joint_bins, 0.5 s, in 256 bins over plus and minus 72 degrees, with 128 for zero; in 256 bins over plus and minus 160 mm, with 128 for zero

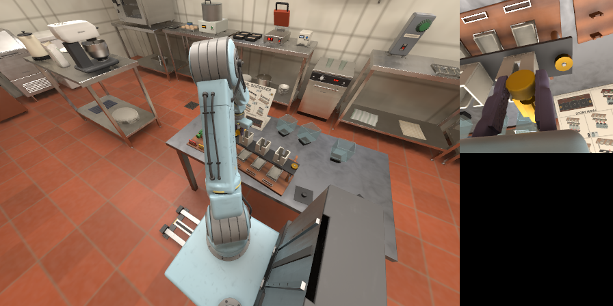R joints 49 29 -20 109 0 52 7, 270 -424 242, 0 1 -100, 99 -12 0, 30. Torso joints 533. Base. Camera -20 118 777, 34 -55 -76, -85 -52 0

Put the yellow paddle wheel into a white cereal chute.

131 127 128 131 129 125 126 3 128 128 128 128
